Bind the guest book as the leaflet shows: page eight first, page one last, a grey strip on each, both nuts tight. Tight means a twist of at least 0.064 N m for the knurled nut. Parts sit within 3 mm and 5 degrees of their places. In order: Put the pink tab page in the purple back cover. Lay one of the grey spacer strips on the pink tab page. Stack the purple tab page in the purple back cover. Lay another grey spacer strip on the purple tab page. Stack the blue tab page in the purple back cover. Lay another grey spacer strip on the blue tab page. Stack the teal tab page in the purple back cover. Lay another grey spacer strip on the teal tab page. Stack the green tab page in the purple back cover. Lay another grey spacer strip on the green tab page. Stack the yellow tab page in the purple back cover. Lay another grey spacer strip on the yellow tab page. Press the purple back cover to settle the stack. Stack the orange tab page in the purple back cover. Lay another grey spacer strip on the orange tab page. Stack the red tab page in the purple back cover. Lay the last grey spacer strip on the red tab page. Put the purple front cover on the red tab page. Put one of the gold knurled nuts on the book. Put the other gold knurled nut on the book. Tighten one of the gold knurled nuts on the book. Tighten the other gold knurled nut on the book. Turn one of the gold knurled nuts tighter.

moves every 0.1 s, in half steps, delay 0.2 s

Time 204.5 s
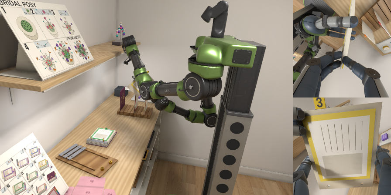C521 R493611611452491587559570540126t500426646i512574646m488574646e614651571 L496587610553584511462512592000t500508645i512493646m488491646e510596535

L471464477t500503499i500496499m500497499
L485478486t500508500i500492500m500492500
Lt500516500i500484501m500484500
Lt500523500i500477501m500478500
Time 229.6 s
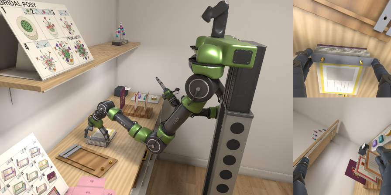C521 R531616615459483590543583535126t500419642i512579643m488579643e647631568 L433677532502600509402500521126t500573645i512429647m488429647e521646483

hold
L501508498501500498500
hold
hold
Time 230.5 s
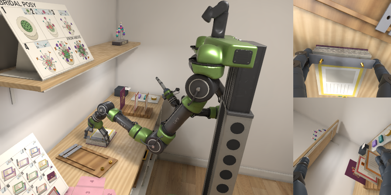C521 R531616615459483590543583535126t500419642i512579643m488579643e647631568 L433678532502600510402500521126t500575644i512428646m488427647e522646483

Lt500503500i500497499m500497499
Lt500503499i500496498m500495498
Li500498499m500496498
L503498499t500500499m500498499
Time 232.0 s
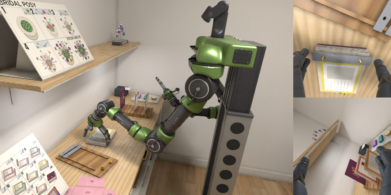C521 R531616615459483590543583535126t500419642i512579643m488579643e647631568 L433675532502600510402500521126t500579643i512423645m488423644e521645483

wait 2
L501496498t500492502i500508502m500506502
Lt500489502i500511502m500510502
L501494498t500490502i500510502
Lt500487501i500513501m500513501
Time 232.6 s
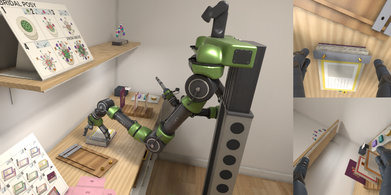C521 R531616615459483590543583535126t500419642i512579643m488579643e647631568 L433674532502600510402500521126t500577644i512424645m488424645e521645484

L503494499t500487500i500512500m500513500
Lt500488500i500511500m500512500
L503494499t500489500i500511500m500512500
Lt500488500i500512500m500512500
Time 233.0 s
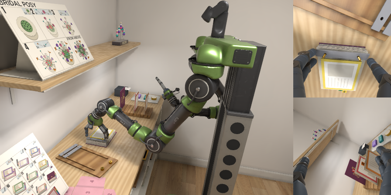C521 R531616615459483590543583535126t500419642i512579643m488579643e647631568 L433673532502600510402500521105t500561646i512440647m488439647e520645484

L501496498t500488500i500512500m500512500
L501496498t500489500i500511500m500512500
L501494498t500503500i500512500m500512500
Lt500505500i500512500m500512500
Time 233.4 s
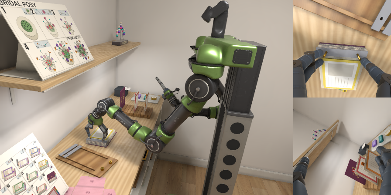C521 R531616615459483590543583535126t500419642i512579643m488579643e647631568 L433673532502600510402500521078t500548646i512453647m488453647e520645484

L503494499i500512500m500512500
Li500512500m500512500
L500494500i500512500m500512500
Lt500494500i500503499m500503499
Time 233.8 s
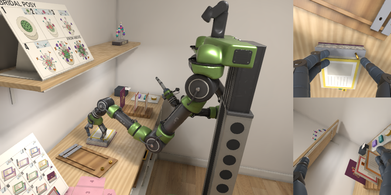C521 R531616615459483590543583535126t500419642i512579643m488579643e647631568 L433672532502600510402500521065t500550646i512467647m488467647e520645484

L501494498t500481498i500509497m500509497
Lt500494500i500505500m500505500
Lt500491500i500503501m500503501
L503496499t500488500i500501501m500501501
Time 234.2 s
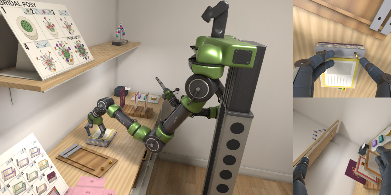C521 R531616615459483590543583535126t500419642i512579643m488579643e647631568 L433672532502600510402500521050t500544645i512476646m488477646e520645484

Lt500488500
Lt500488500i500501500m500501500
L503496499t500494498i500507498m500506498
L503496499t500486494i500514495m500514495
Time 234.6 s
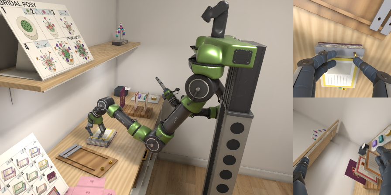C521 R531616615459483590543583535126t500419642i512579643m488579643e647631568 L433671532502600510402500521033t500531646i512480646m488480646e520645484

Lt500480491i500519493m500519493
Lt500481493i500514495m500514495
L500496500i500507498m500506498
Lt500511507i500484506m500484506
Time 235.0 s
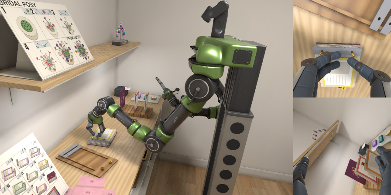C521 R531616615459483590543583535126t500419642i512579643m488579643e647631568 L433671532502600510402500521007t500516641i512492642m488492642e520645484

Lt500513508
L503496499497500501500
hold
hold
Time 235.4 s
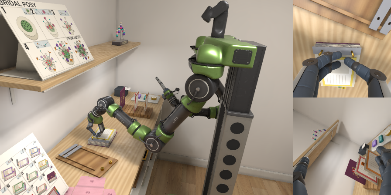C521 R531616615459483590543583535126t500419642i512579643m488579643e647631568 L433670533502600510402500521011t500516643i512487645m488487645e520645484

hold
hold
L503496499
hold
hold
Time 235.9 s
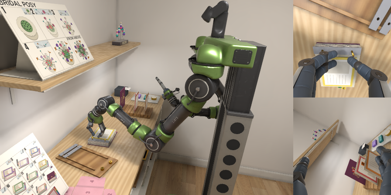C521 R531616615459483590543583535126t500419642i512579643m488579643e647631568 L433670533502600508402500521021t500520646i512481647m488482646e520644485

L500496500
hold
hold
hold
L503504499
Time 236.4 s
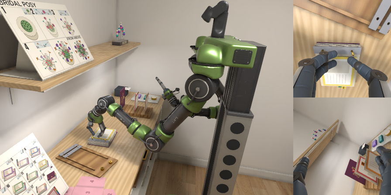C521 R531616615459483590543583535126t500419642i512579643m488579643e647631568 L433670533502600508402500521021t500520646i512481647m488482646e519644485

L503510499
L503516499
L501516498
L501516498
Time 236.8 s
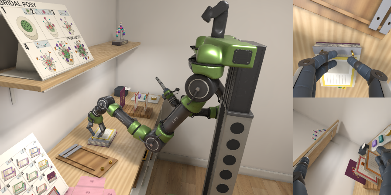C521 R531616615459483590543583535126t500419642i512579643m488579643e647631568 L433671533502600508402500521021t500520646i512481647m488482646e520644485

L501516498
L501514498
Lt500503501
L500504500t500504501
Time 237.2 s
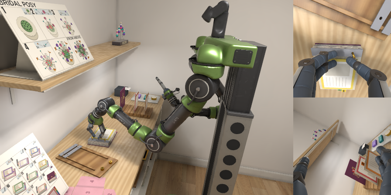C521 R531616615459483590543583535126t500419642i512579643m488579643e647631568 L433673533502600508402500521019t500518645i512481647m488482646e520645484

Lt500505501
L501504498t500506502
L502502496
L500502496t500505502
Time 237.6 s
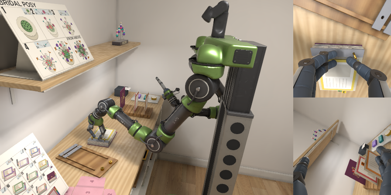C521 R531616615459483590543583535126t500419642i512579643m488579643e647631568 L433674533502600509402500521019t500518645i512481647m488482646e521645484

L498504495t500505501
L498510495t500505501
L499514497
L501506498
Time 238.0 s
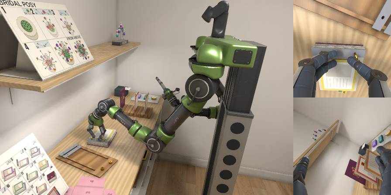C521 R531616615459483590543583535126t500419642i512579643m488579643e647631568 L433674533501600509402500521022t500520646i512481647m488482646e521645484

L501492498
L501472498t500502501
L499458497
L501462498t500499500
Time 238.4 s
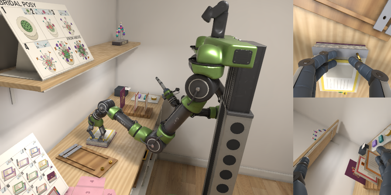C521 R531616615459483590543583535126t500419642i512579643m488579643e647631568 L433675533502600508402500521024t500523646i512481647m488482646e521645484

Lt500497499
Lt500497499
hold
hold
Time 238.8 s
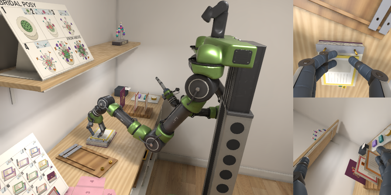C521 R531616615459483590543583535126t500419642i512579643m488579643e647631568 L433670532502600508402500521023t500522646i512481647m488482646e520644485

L500468500t500498500
L503440504
L514424521510500498500
L530432544518502495500
L547452572531504491500
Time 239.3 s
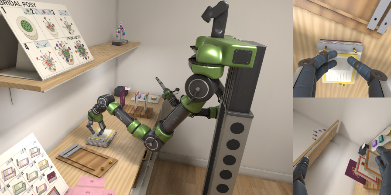C521 R531616615459483590543583535126t500419642i512579643m488579643e647631568 L433666533502600509402500521021t500520646i512481647m488482646e518644485

L557472591538506490500
L566488602545506486500
L570492606545506486500
L569494608546506485500
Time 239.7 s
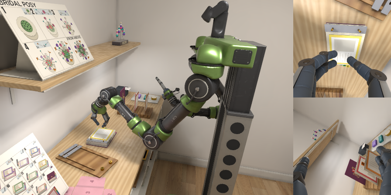C521 R531616615459483590543583535126t500419642i512579643m488579643e647631568 L439656543506597523403500523021t500519646i512481647m488482646e518643487

L571496609545506486500
L571498609546506487500
L572496607546504487500
L573496605547504486500
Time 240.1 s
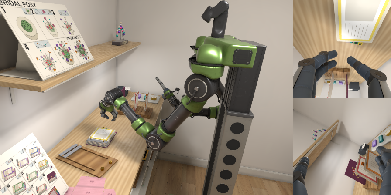C521 R531616615459483590543583535126t500419642i512579643m488579643e647631568 L451655562514587546404502526021t500519646i512481647m488482646e523645488

L575496606546504485500
L575496606546506485500
L576496607546504487500
L578498604546504487500
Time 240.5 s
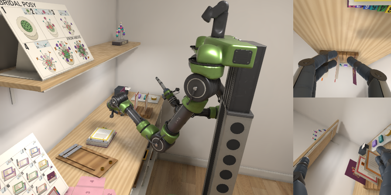C521 R531616615459483590543583535126t500419642i512579643m488579643e647631568 L463655582522571567404502530021t500519646i512481647m488482646e529647488

L583498602546502487500
L589500595547502486500
L593500591546500487500
L598502582546498487500
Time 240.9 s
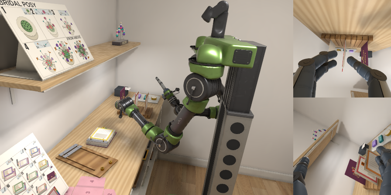C521 R531616615459483590543583535126t500419642i512579643m488579643e647631568 L476654600529549582405501532021t500519646i512481647m488482646e534649488

L599500574544496488500
L590500558538494490500
L573502541530496495500
L547500523520496496500
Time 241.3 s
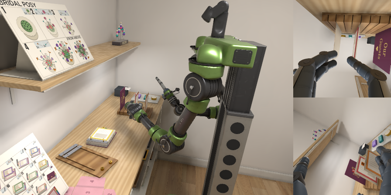C521 R531616615459483590543583535126t500419642i512579643m488579643e647631568 L492653616531523592405500532021t500519646i512481647m488482646e541651489

hold
hold
hold
hold
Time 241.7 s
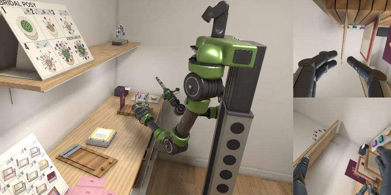C521 R531616615459483590543583535126t500419642i512579643m488579643e647631568 L502653621529509595404498530021t500519646i512481647m488482646e545651488

hold
L505498507t500496500i500504500m500504500
L509496518501498503500t500496498i500503499m500502499
L512494526t500488495i500509497m500508497
L511492528501496503500t500498500i500501500m500501500
L512492526t500492498i500506499m500506499
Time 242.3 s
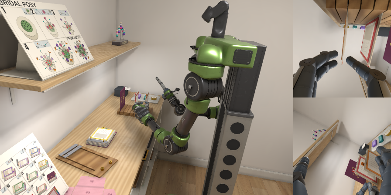C521 R531616615459483590543583535126t500419642i512579643m488579643e647631568 L502653623529509595404498529016t500517645i512484646m488484646e545651489

L513492524t500505503i500498502m500499502
L509492522500498500500
L509494522
L509496522
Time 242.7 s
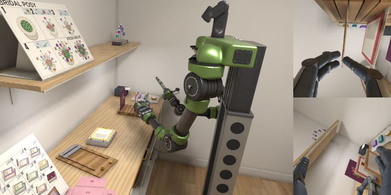C521 R531616615459483590543583535126t500419642i512579643m488579643e647631568 L504652628527509596404497528005t500510644i512488645m488488645e545650492

L507498521502498501500m500499500
L505496521
L505498521
L505496521
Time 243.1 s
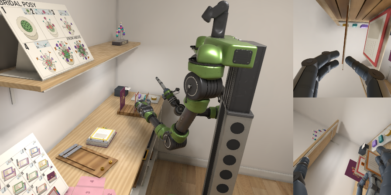C521 R531616615459483590543583535126t500419642i512579643m488579643e647631568 L505652632527509596404497527013t500516646i512486647m488486647e544649495

L505498518
hold
L501498503
hold
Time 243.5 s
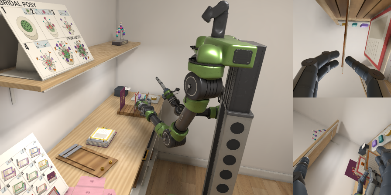C521 R531616615459483590543583535126t500419642i512579643m488579643e647631568 L506652636526509596404497526013t500516646i512486647m488485647e544648498

hold
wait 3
L499498497
hold
hold
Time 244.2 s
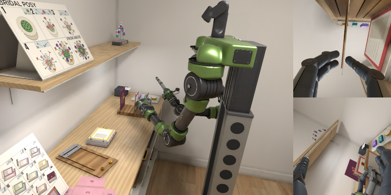C521 R531616615459483590543583535126t500419642i512579643m488579643e647631568 L506652636526509596404497526013t500516646i512486647m488485647e543647499

hold
Lt500495500i500505500m500504500
Lt500494500m500505500
Lt500494500i500506500m500505500
Lt500494500i500506500m500505500
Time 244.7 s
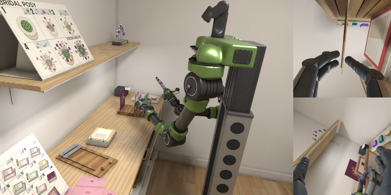C521 R531616615459483590543583535126t500419642i512579643m488579643e647631568 L506652636526509596404497526009t500514646i512487647m488487647e543647499

L502496496t500499500i500506500m500505500
L499482493497500501500t500500499i500501499m500505500
L495466487t500489495i500508496m500507497
L490448471t500478488i500515492m500512493
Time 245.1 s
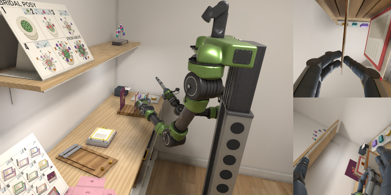C521 R531616615459483590543583535126t500419642i512579643m488579643e647631568 L506652636526509596404497526002t500511647i512492648m488492647e543647499

L489442450t500471483i500520489m500518489
L487442422t500473484i500521489
L485450401t500475485
L481454386t500475486
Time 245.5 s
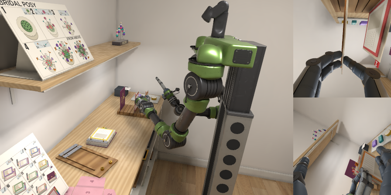C521 R531616615459483590543583535126t500419642i512579643m488579643e647631568 L504644631526510596404497526000t500508645i512492647m488492646e544649496

L480456383
L478456391500502500500
L475452407495506502500
L472446444487516505500
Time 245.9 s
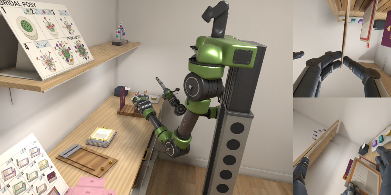C521 R531616615459483590543583535126t500419642i512579643m488579643e647631568 L501636612526510596404497526000t500508645i512492646m488492646e547653484

L471438477479528510500
L476434504475534514500
L481436511471536517500
L488436512471536517500
